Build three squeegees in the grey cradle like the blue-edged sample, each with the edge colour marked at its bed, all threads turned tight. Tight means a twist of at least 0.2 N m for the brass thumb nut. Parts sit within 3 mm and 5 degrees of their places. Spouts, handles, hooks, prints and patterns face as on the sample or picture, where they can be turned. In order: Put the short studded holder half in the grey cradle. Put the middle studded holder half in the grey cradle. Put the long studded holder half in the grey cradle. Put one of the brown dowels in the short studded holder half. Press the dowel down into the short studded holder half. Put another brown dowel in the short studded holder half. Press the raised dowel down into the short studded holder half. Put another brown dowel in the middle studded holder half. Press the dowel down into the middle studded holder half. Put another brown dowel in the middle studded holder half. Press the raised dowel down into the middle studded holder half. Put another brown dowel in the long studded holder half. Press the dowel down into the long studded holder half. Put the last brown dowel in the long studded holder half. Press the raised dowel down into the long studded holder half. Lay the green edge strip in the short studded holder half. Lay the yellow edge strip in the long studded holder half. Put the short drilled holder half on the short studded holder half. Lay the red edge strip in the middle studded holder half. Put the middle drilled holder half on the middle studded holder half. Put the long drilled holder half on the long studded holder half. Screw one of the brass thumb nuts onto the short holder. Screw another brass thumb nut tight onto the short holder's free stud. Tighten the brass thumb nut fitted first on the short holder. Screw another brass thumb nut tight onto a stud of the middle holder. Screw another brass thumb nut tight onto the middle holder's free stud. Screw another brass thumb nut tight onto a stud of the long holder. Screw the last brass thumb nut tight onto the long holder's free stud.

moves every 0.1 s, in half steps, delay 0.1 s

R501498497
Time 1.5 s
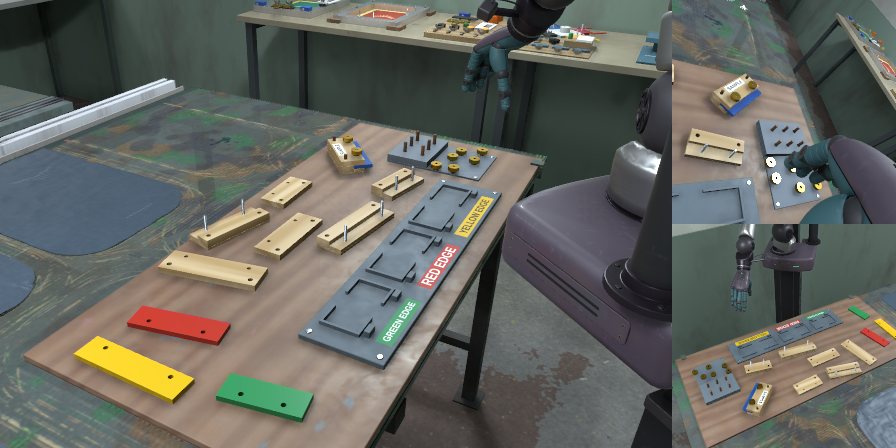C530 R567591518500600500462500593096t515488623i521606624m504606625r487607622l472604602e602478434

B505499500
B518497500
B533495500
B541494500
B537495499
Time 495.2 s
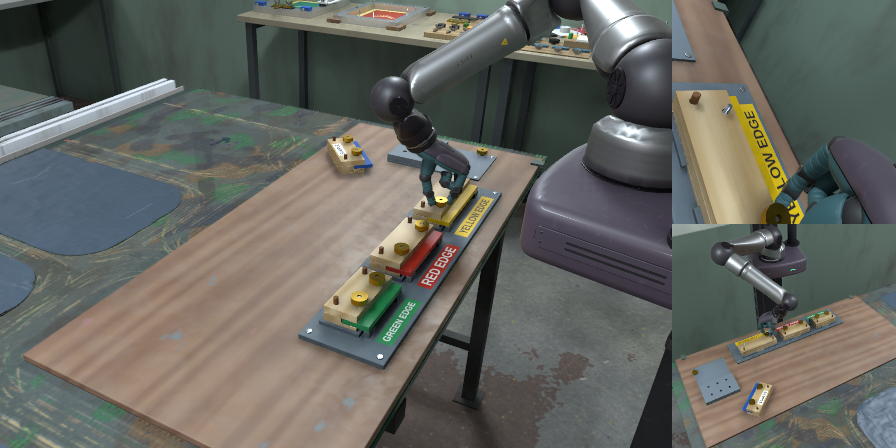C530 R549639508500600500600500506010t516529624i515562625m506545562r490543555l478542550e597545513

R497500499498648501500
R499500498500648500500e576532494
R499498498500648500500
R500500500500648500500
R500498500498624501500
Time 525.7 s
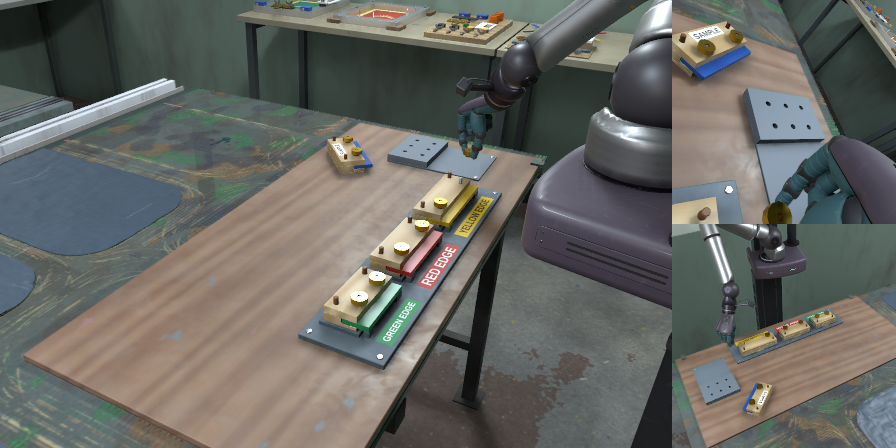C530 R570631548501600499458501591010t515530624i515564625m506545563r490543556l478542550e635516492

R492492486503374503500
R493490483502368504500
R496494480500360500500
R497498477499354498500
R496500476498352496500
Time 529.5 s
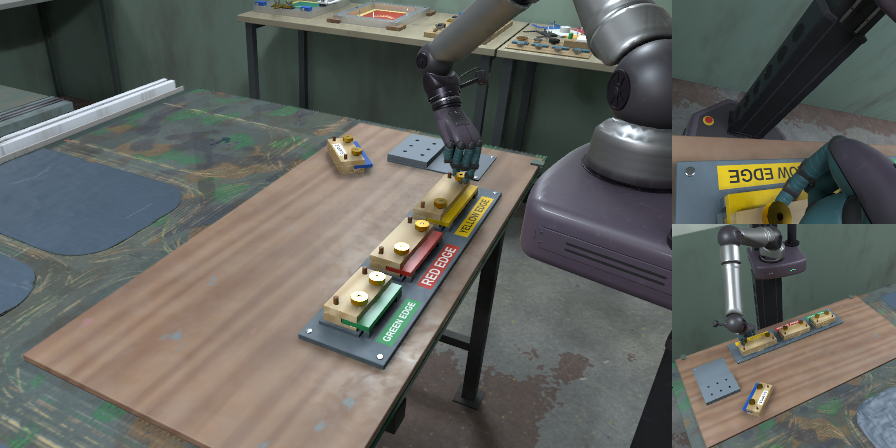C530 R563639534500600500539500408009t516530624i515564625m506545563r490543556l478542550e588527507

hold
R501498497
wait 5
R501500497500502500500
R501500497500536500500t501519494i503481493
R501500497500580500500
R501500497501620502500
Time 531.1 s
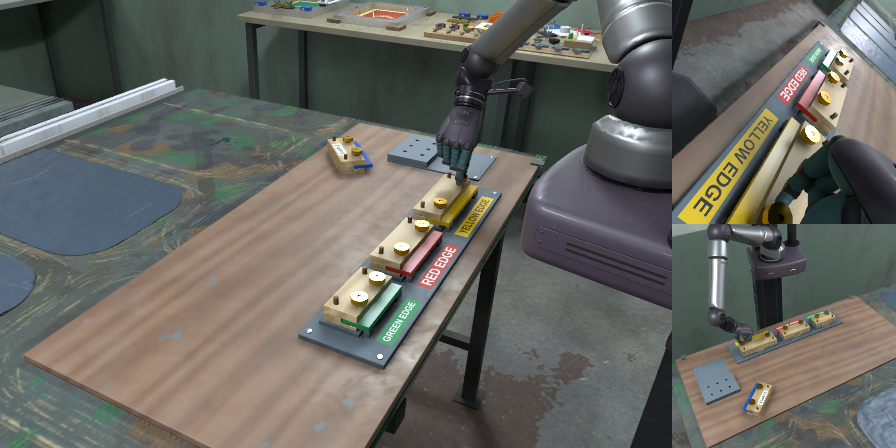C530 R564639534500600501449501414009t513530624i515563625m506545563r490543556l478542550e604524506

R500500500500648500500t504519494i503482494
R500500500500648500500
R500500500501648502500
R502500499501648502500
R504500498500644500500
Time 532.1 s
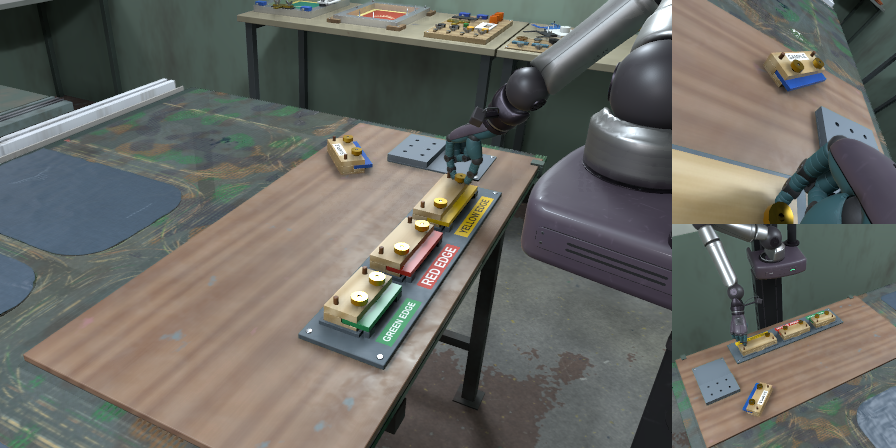C530 R563639534500600499444501583009t513530624i516563625m506545563r490543556l478542550e641525493

R500500500504646498500t505519494i502481493
R498500501502648499500e414578573
R498500501501648497500
R497500499501648497500e406576559
R497500499501648497500
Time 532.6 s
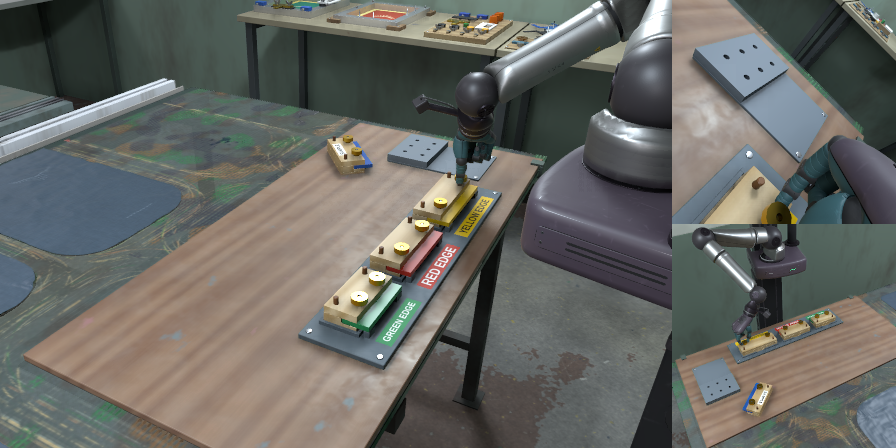C530 R564639534498600500540501592010t516529624i515563625m506545563r490543556l478542550e631541504

R498502496499648498500e410548538
R499500498499648498500e410512529
R497500499499648498500e415486520
R497500499499648498500e426478514
R496500500500648500500
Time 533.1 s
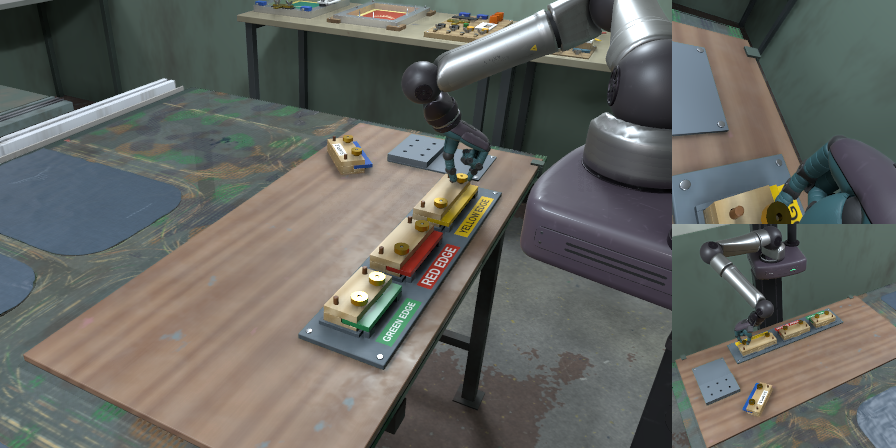C530 R564639534499600500599500514010t516529624i515563625m506545563r490543556l478542550e614548511

R496500502500648500500
R498500501501648502500
R498500501501648502500
R498500501501648502500
R500500500499648503500
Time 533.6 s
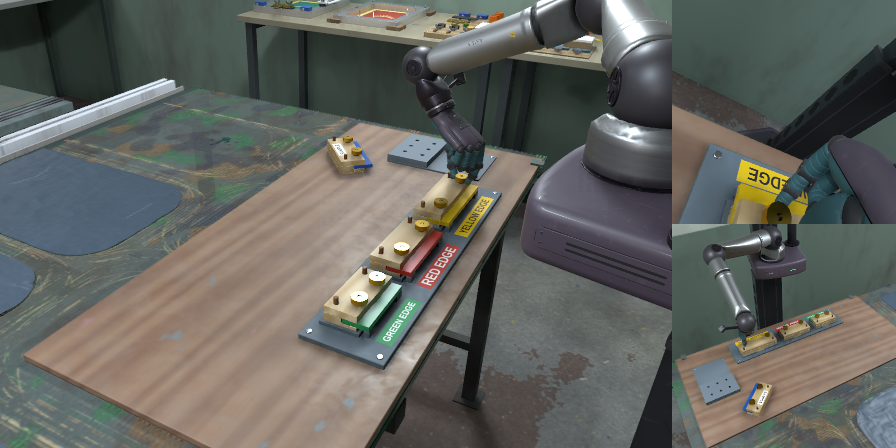C530 R564639534500600501564501423009t516530624i515563625m506545563r490543556l478542550e611551512

R500500500499648503500t502520494i503482494e595532473
R500500500498624501500
R500500500498582501500
hold
hold
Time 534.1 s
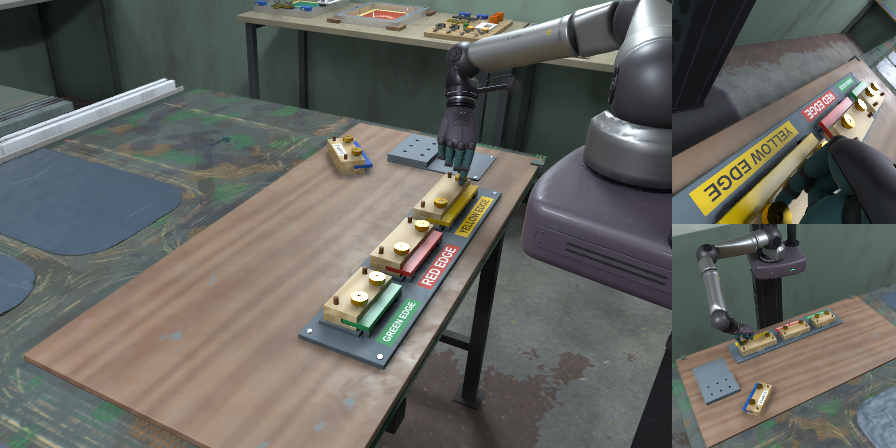C530 R564639534500600500478500402009t515530624i515564625m506545563r490543556l478542550e627555508

hold
hold
R499500498500498500500t502515496i502486496
R499500498500494500500t501505499i501495499
R499498498500490500500t500499500i500501500
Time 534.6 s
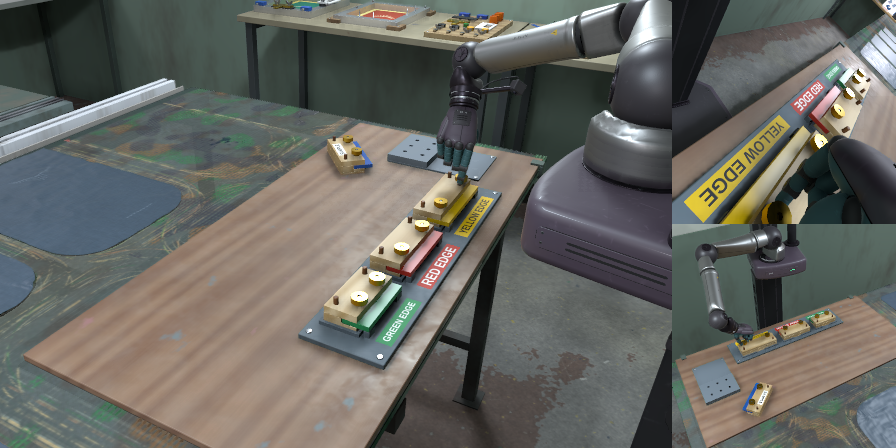C530 R564639534500600500472500404010t515530624i515564626m506545563r490543556l478542550e628556507

R499496498502478499500t500497500i500503500
R501490497502440499500t500495500i500505500
R501482497502398499500t500494500i500506500m500498503r500498504l500498504
R498480496500364500500t500496500i500504500m500498507r500499503l500499503
R499482498499350498500i500501500m500499508r500498507l501498506
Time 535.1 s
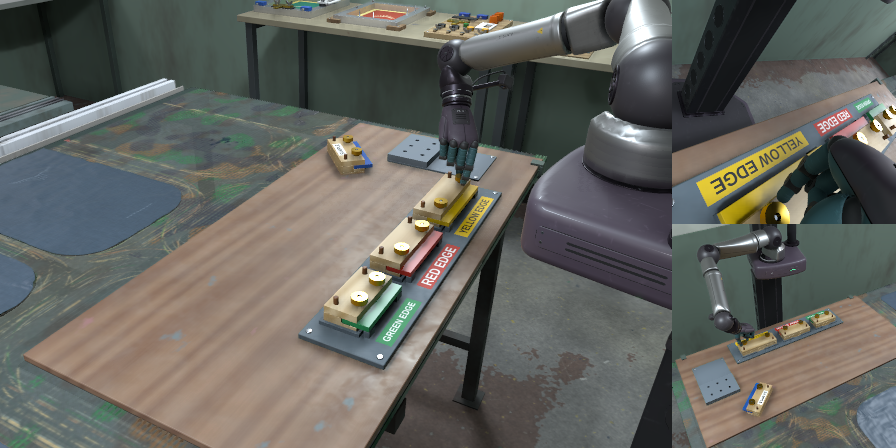C530 R564638534500600501509501400018t515524625i515570626m506544564r490542558l478541552e623554509

R499486498499344498500m500500506r500500504l500499503e420442512
R501490497499342498500m500500502r500500504
R501494497499340498500m500500502r500500502l500500502
R501496497501340497500m500500502r500500502
R501496497501340497500
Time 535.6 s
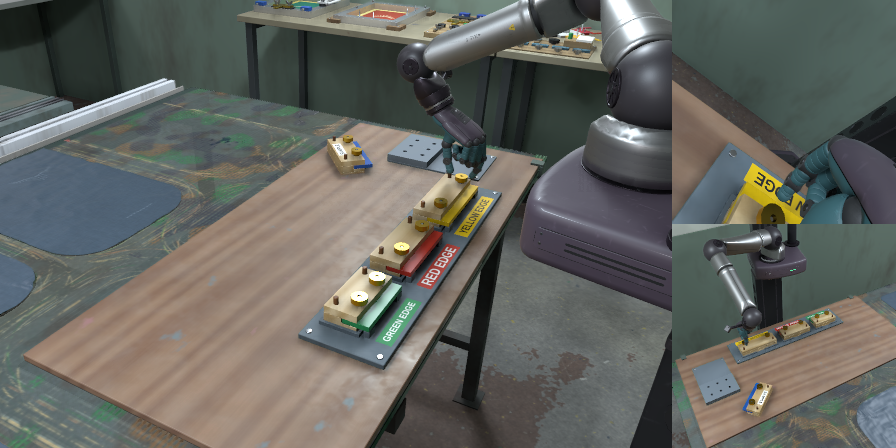C530 R564636534499600500592501461019t515523625i515571626m506543572r490541564l478539557e609544512

R499496498501342497500m500500502r500499501l501500502e514436481
R498496496501342497500r500499501
R498498496499342498500r500499501e554440469
R500498496499342498500
R500498496499342498500e586444451
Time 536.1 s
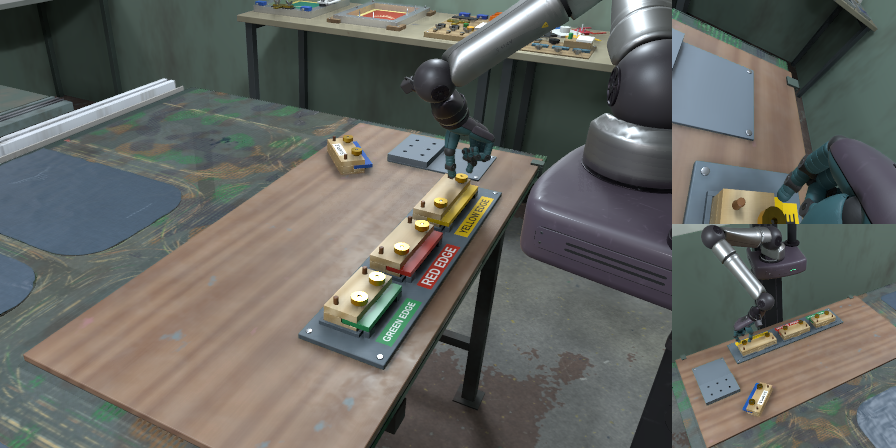C530 R563636535500600500577500564019t515523625i515571626m506543574r490540566l479539559e612531508

R500498496502342499500
R500498496502342499500e600450434
R500498496501342502500
R502498495500342500500
R502496495501340502500
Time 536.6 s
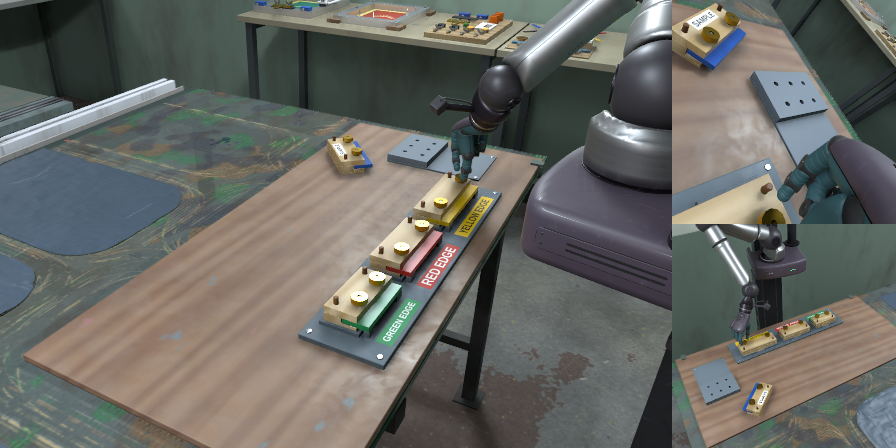C530 R563636534500600500479500598019t515523625i515571626m506543574r490540566l479539559e629520497

R503496497501340502500
R506496498501342502500
R506498500500342500500e474506520
R508498499500342500500
R506498500498342501500
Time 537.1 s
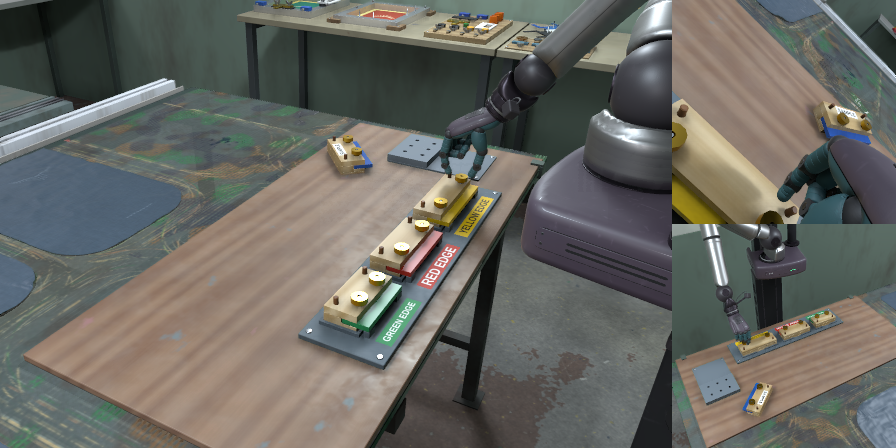C530 R563636534500600501403500525019t515523625i515571626m506543574r490540566l479539559e631515492

R507502501497342499500e439556560
R505506502499342498500
R503514503499342498500
R501518502499350498500
R499516503497392499500
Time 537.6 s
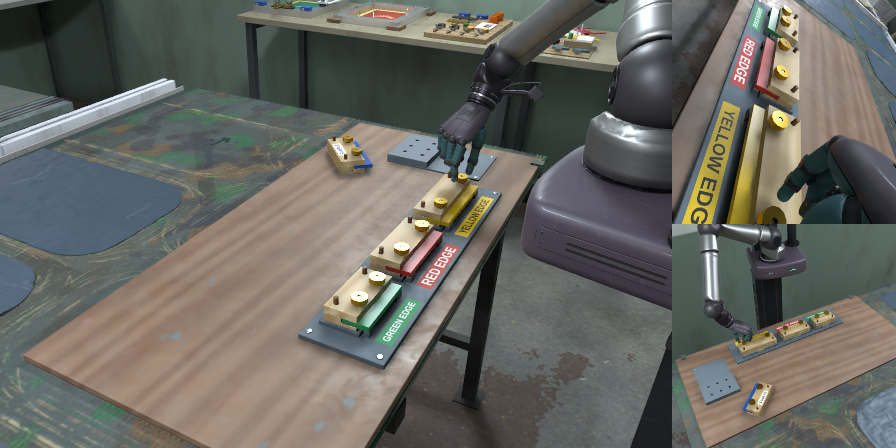C530 R564637534500600501434501425019t515523625i515571626m506543574r490540566l479539559e619524503

hold
R499502503499476498500
hold
hold
R499500498500500500500
